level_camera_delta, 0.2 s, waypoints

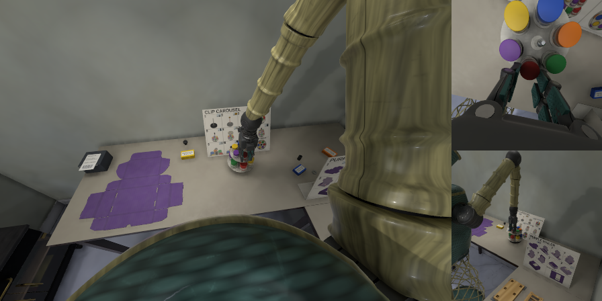R 104 617 492, 0 100 0, 99 0 15, 33. Base. Camera 781, 0 76 65, 100 0 0

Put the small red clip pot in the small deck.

R499502499500500500496 B500500500
